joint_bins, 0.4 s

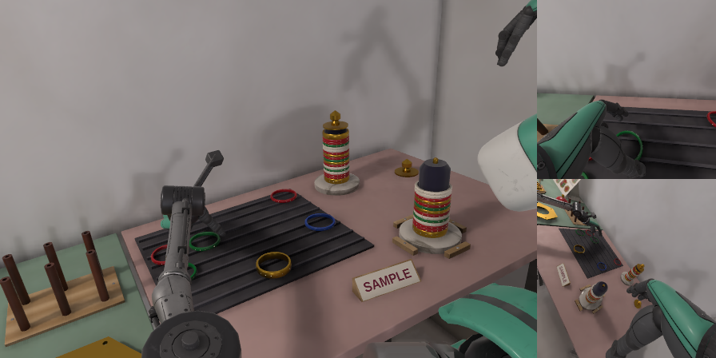R joints 159 51 -63 91 -68 112 -153, 421 -198 365, 0 -1 -100, 87 50 -1, 96, tips 15 -12 123, 21 106 124, 4 106 125, -13 107 122, -28 104 102. L joints 129 66 -97 84 84 -44 60, 749 344 61, 31 -48 -82, -89 -45 -7, 86, tips 15 4 125, 24 -98 126, 6 -97 126, -10 -40 66, -21 -39 59. Torso joints 54. Base. Camera -43 504 507, 84 -35 -41, -41 -91 -9

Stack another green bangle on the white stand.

128 128 128 128 128 128 128 255 128 128 128 128 128 128 128 128 128 128 128 128 128 128 128 122 130 127 130 125 134 129 228 128 128 128 128 128 128 128 128 128 128 128 128 128 128 128 128 128 128 128
